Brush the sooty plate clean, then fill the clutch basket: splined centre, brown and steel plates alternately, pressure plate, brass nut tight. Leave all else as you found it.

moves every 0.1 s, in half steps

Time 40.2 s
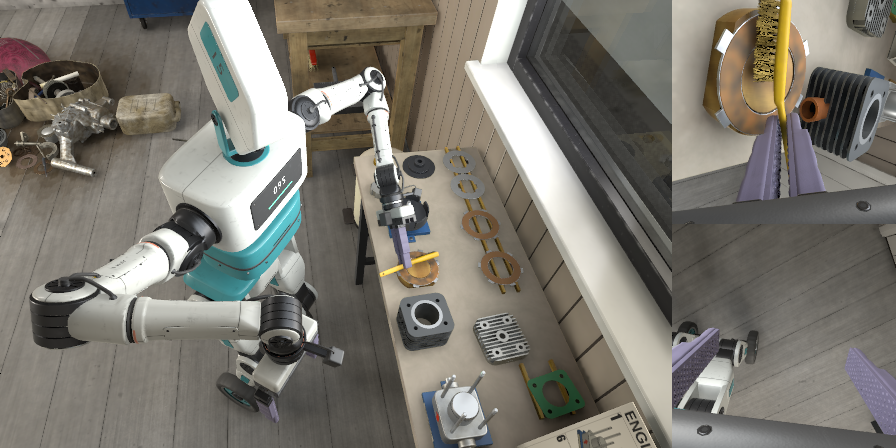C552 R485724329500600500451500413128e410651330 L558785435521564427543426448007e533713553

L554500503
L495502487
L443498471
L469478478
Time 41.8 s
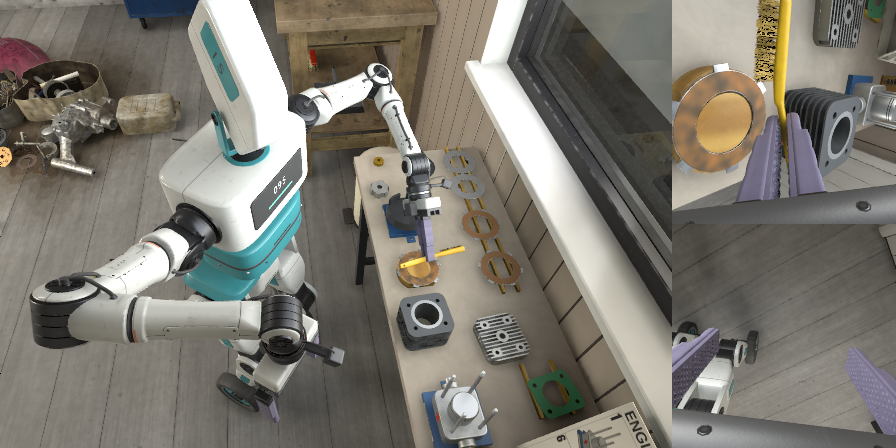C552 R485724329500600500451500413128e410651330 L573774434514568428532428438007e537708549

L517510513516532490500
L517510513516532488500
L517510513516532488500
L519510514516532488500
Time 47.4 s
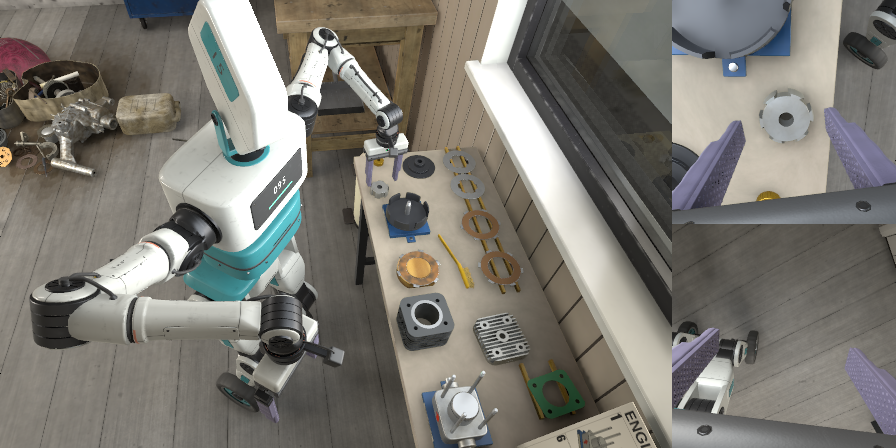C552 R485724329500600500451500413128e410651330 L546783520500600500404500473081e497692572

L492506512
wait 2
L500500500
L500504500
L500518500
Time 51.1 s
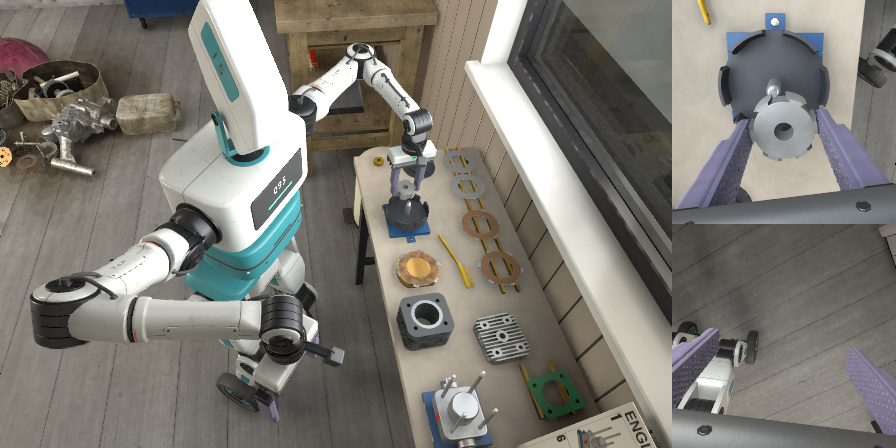C552 R485724329500600500451500413128e410651330 L562768493500600500404500473064e525698561

L527502455
L514516479
L503520495
L500514502
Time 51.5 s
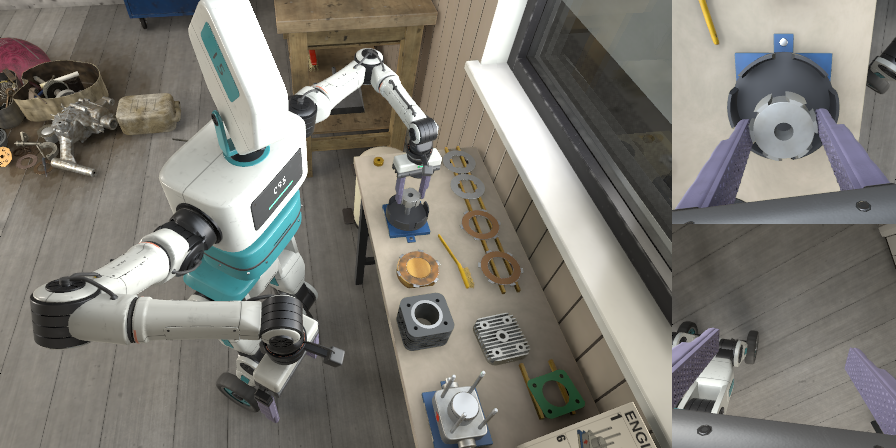C552 R485724329500600500451500413128e410651330 L564771489500600500404500473064e531699556

hold
L500500500
hold
L500500500
L500508500
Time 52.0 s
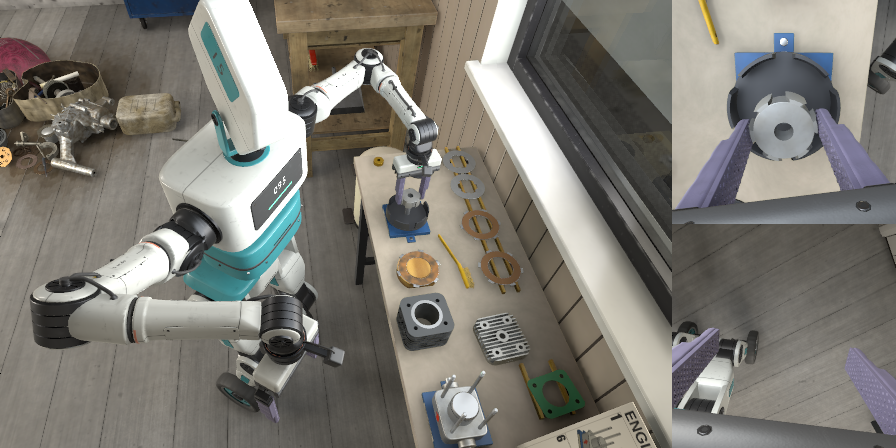C552 R485724329500600500451500413128e410651330 L565772489500600500404500473064e531699556

L500518498
L500522498
L502524500
L502528500
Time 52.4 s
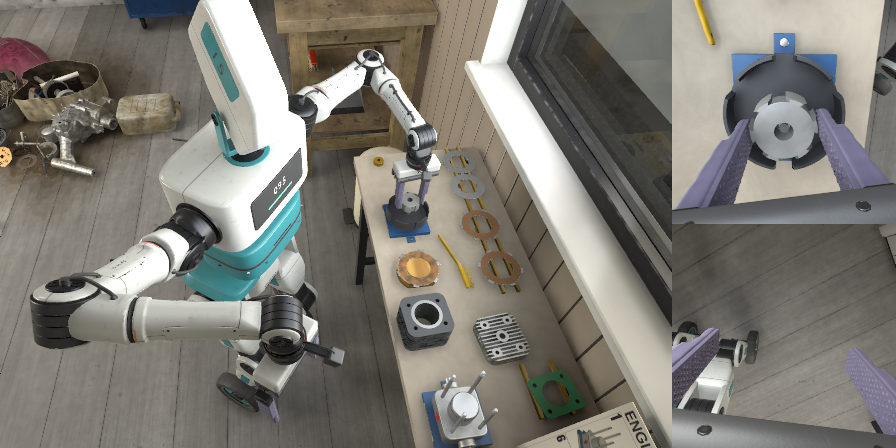C552 R485724329500600500451500413128e410651330 L565777489500600500404500473064e531700556

L500534500
L500538500
L500538500
L500530500
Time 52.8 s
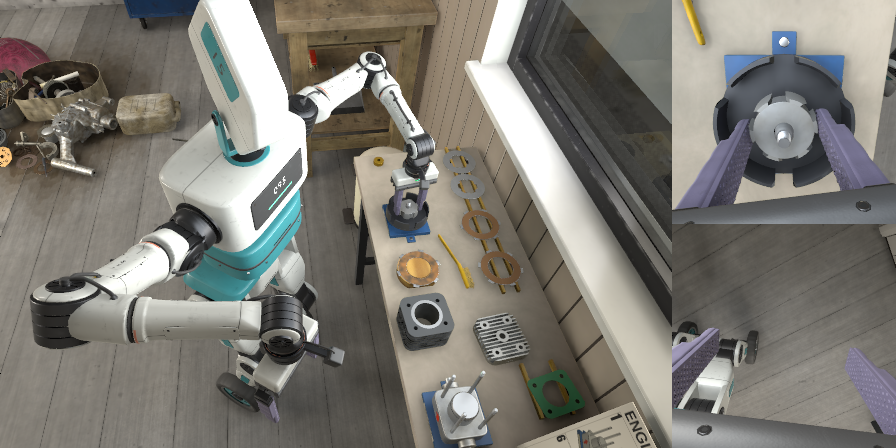C552 R485724329500600500451500413128e410651330 L565785489500600500404500473064e532701555

L500520500500500500511
L500510500
hold
hold
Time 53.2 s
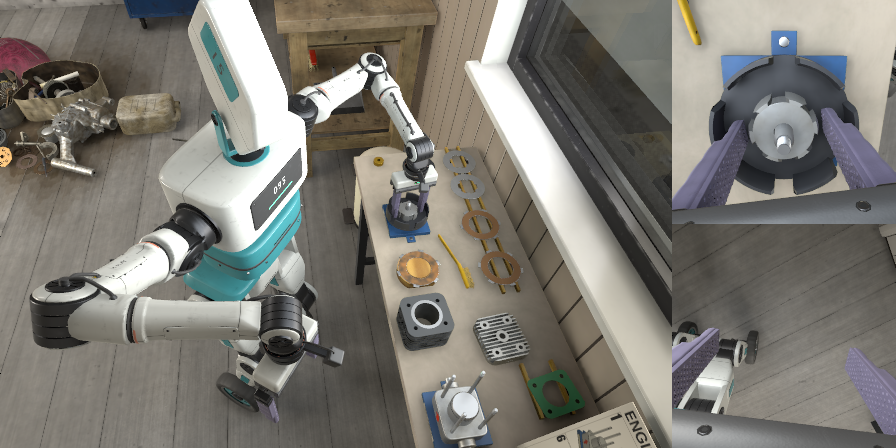C552 R485724329500600500451500413128e410651330 L565787489500600500404500473075e533702554

hold
hold
L500480500
L500460498500502500540
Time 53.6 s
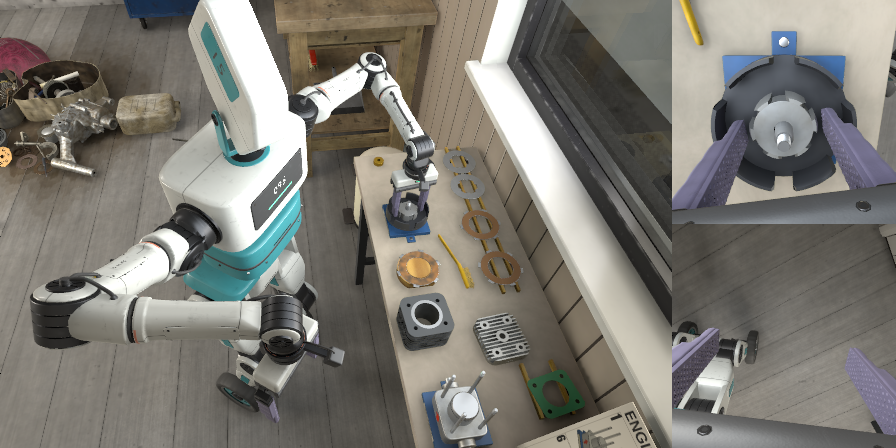C552 R485724329500600500451500413128e410651330 L565784489500600500404500474086e532702555

L502448479500506500540
L503448456500512500532e528494478
L507450417498524500500e553492452
L509456373494536499500e572502425
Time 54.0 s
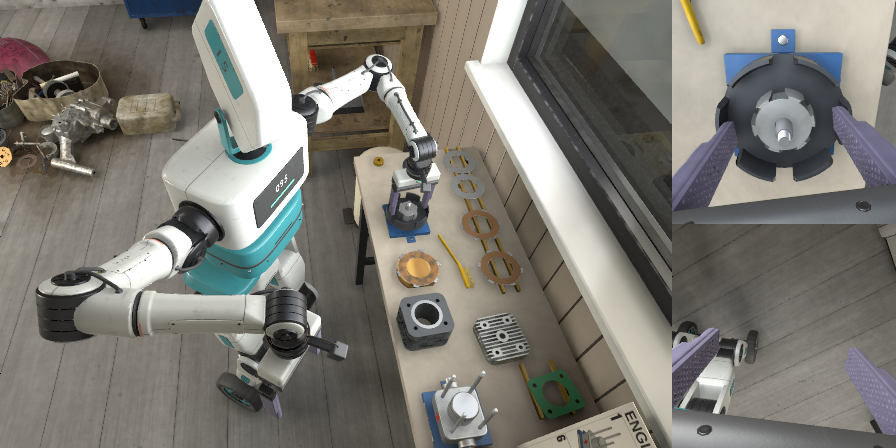C552 R486723331500600499452499412128e410651330 L565783489498600508403500475097e536702552

L495494495498500498500e490500510 B500500500
R497510484 L494496499
L493496497
L494498491
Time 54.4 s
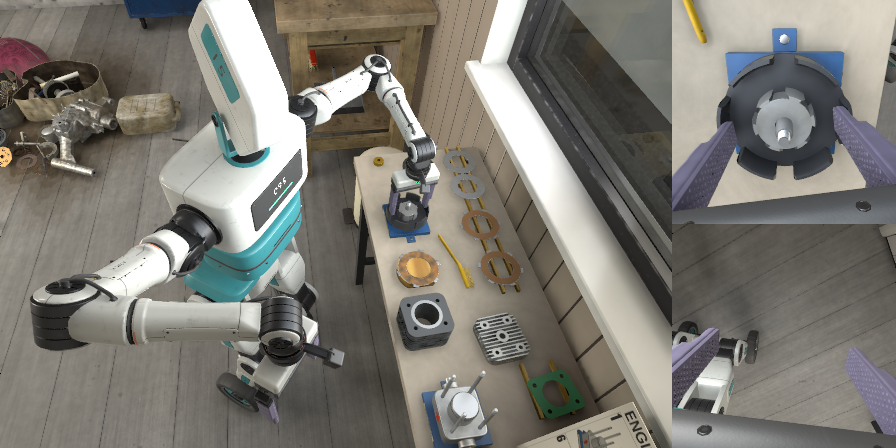C552 R485724329500600500451500413128e410651330 L565782489501600508403503474098e536702552

R501500504 L494498491
R500502500 L495498495495500503490
R500502498 L495498495495500503490
L495498495495500503490
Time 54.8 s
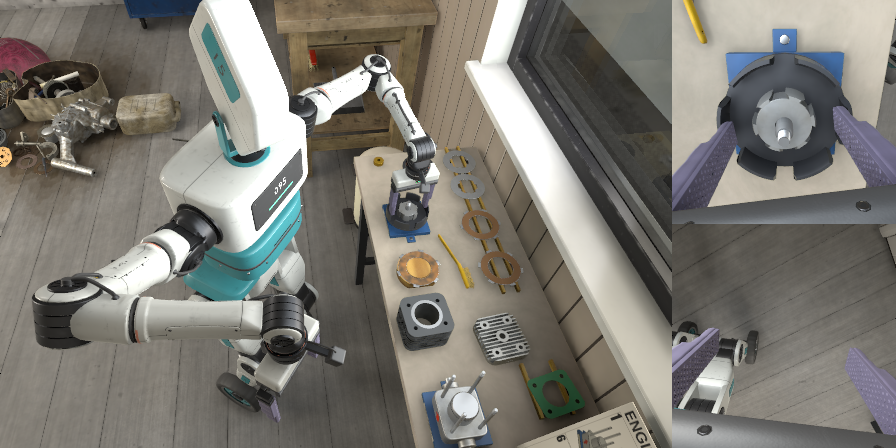C552 R485725330500600500452500412128e410651330 L565782489501600507403503474098e536702552

hold
hold
L500490498496500501500
L500472498494500499500
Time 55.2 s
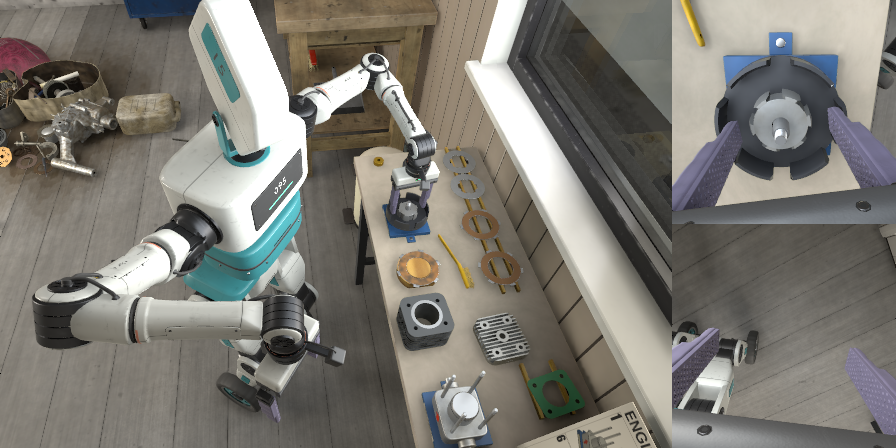C552 R485725330500600500452500412128e410651330 L564780488499600503403500474088e535701553

L501460484492504500500
L502458461490510502540
L506474433492518502500
L508500412496524501500
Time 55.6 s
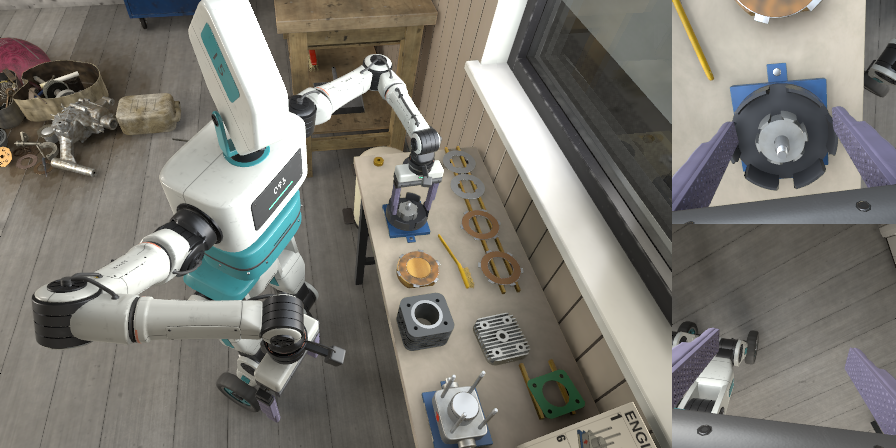C552 R485725330500600500452500412128e410651330 L565773480499600498402498482096e537701551

L508518402498526500500
L507522400500528500500
L507522400500528500500
L507520400500528498500e548508408
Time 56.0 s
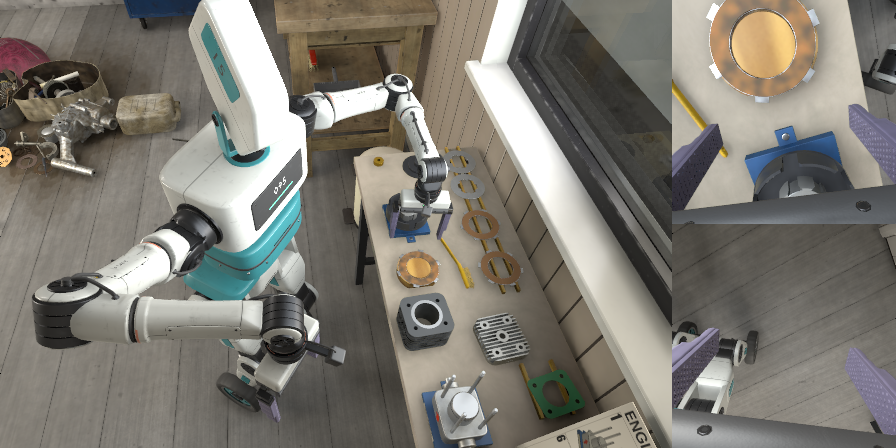C552 R485725330500600500452500412128e410651330 L566778455497600498400498505128e550705532

L506518407498526498500
L507514419498522498500
L503514440500516500500
L502508461500512500500
